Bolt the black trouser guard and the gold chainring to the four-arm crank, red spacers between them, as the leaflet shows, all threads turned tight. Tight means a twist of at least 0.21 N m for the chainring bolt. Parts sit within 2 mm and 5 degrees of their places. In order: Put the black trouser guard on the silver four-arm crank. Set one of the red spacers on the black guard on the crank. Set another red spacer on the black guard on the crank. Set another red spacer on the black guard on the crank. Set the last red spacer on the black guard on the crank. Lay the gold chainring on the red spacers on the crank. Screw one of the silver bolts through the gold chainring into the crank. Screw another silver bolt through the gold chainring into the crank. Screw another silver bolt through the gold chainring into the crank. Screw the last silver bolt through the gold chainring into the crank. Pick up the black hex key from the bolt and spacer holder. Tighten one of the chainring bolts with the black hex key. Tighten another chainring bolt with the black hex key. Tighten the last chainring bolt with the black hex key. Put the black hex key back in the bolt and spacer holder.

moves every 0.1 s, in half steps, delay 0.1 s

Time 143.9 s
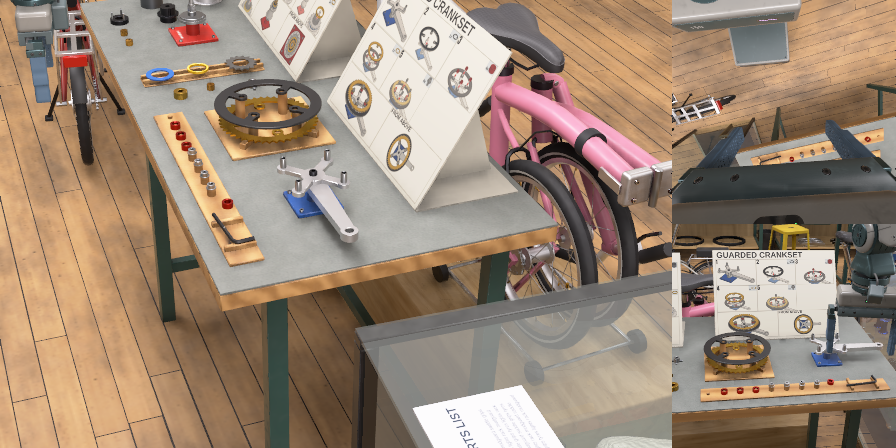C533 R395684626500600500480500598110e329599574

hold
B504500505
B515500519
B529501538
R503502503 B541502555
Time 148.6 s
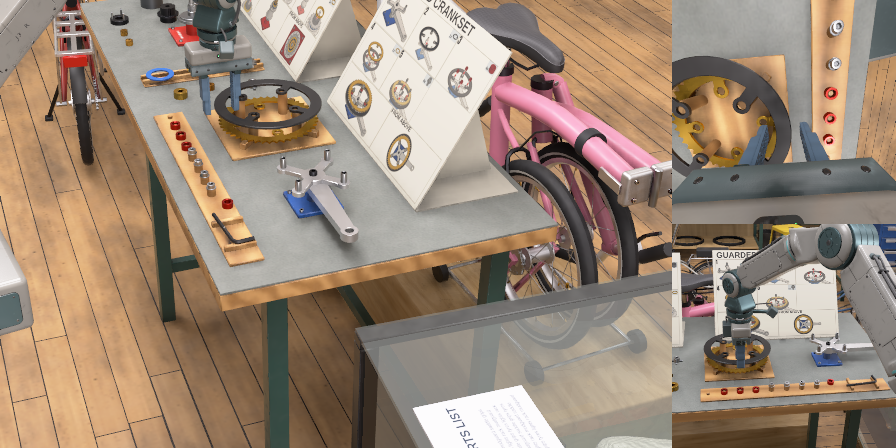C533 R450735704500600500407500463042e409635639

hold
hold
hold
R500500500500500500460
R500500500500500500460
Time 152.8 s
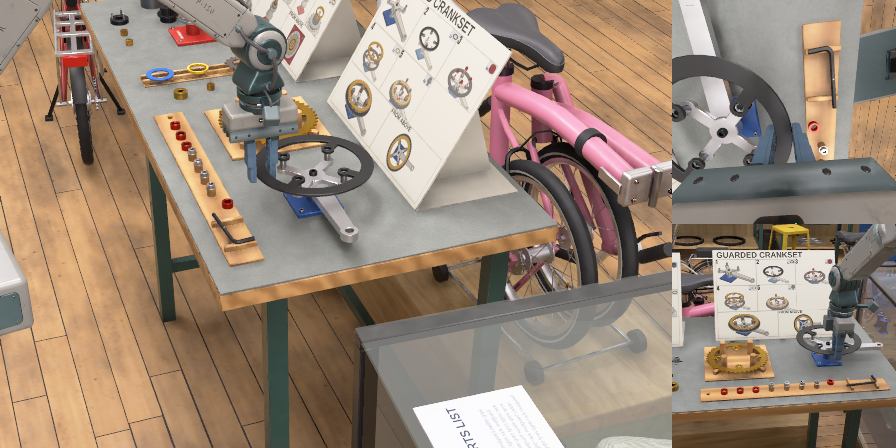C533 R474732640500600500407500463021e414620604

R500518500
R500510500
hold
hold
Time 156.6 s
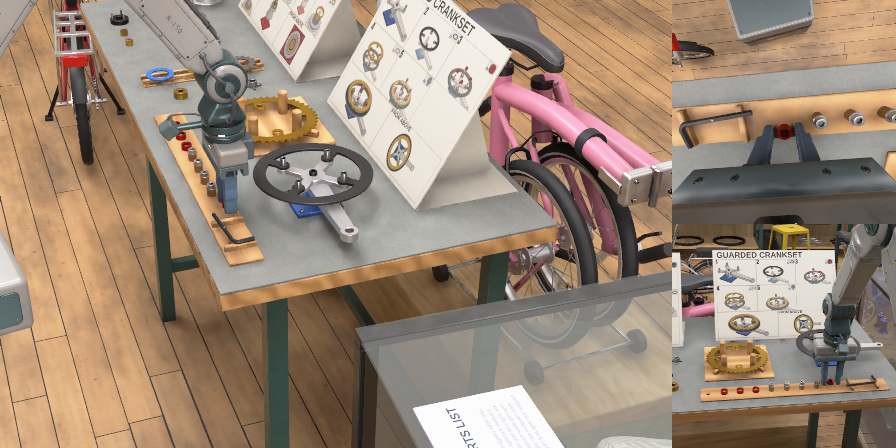C533 R459745641500600500463500593018e407620618

hold
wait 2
R500484500
R500464500
R500440500
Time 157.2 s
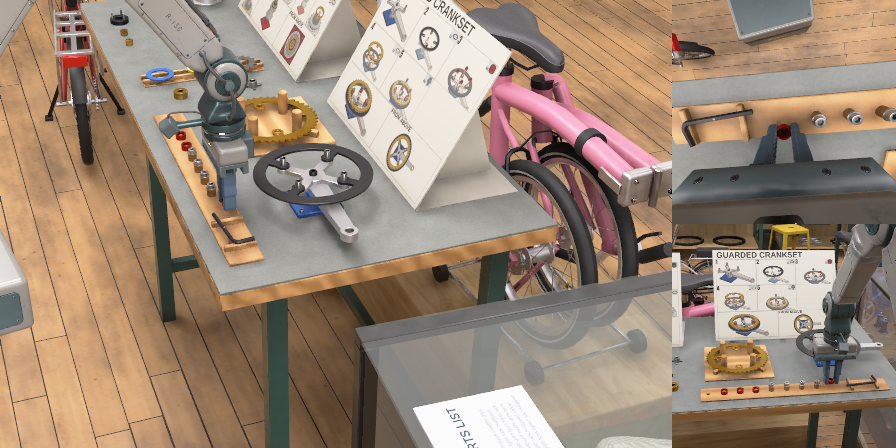C533 R459742641500600500463500593018e405618617

R502428499
R509432501
R518448501
R538460502
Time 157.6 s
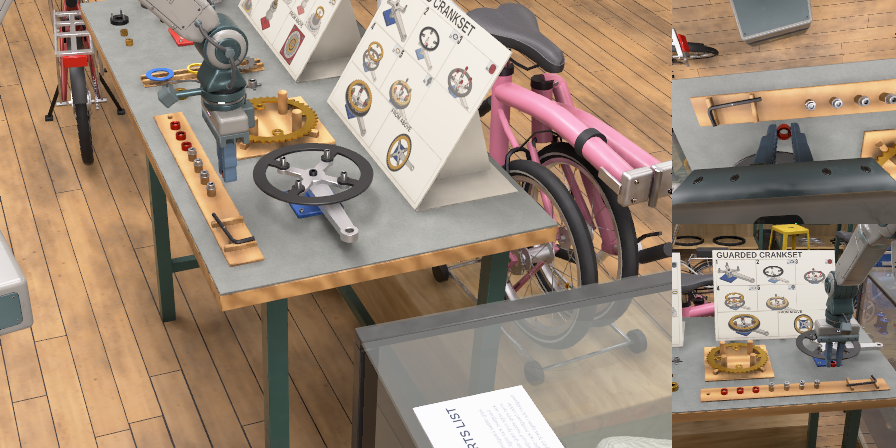C533 R461728641501600500463500593018e399614613

R556466501
R577474499
R593480501
R600486502
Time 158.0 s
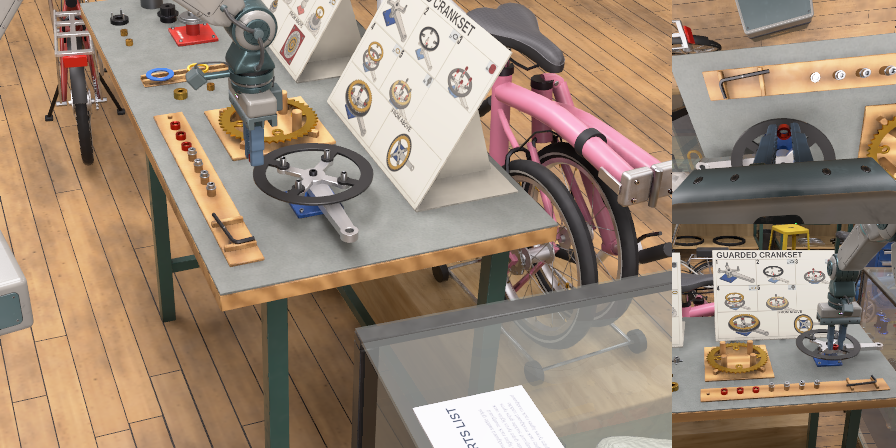C533 R476722642500600500463500593018e406618614

R602488502
R602490502
R600492501
R585496502
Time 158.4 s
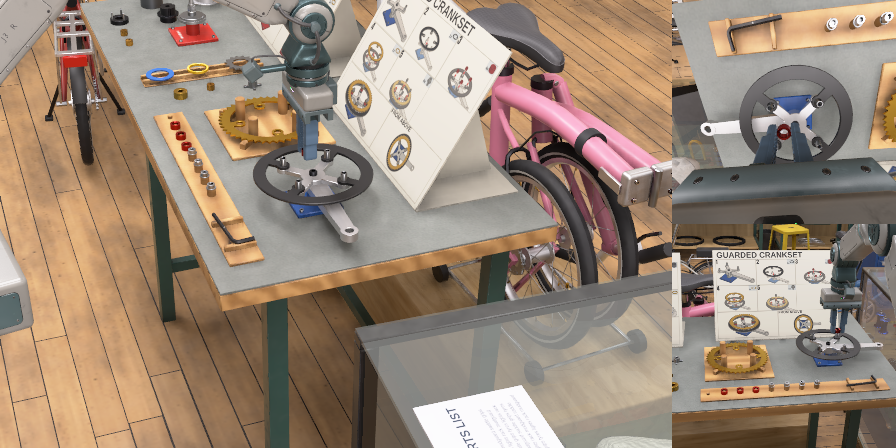C533 R497720642500600500463500593018e420630616

R566500503
R539504501
R517506500
hold
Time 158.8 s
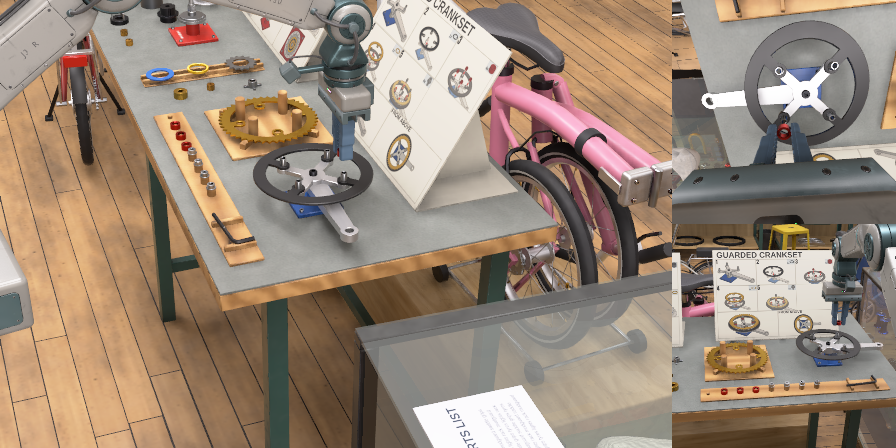C533 R507721642500600500463500593018e426637616

R501500502
hold
hold
R497516499
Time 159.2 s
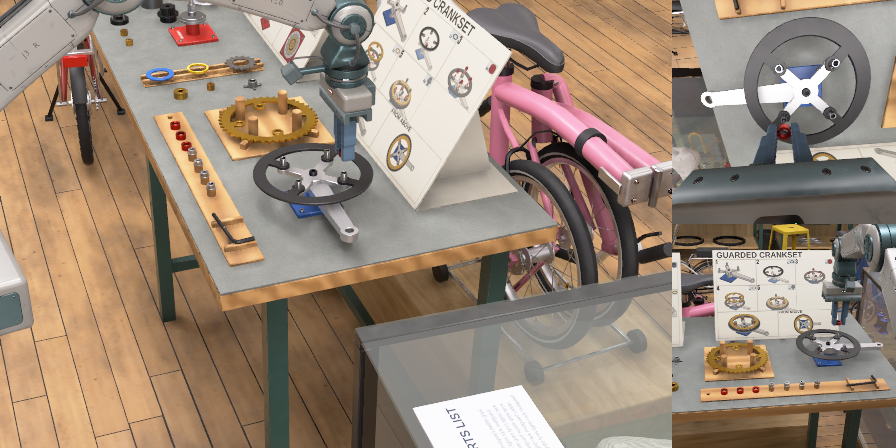C533 R507721642500600500463500593018e427637616

R497530499
R499534498
R500526500
R500522500
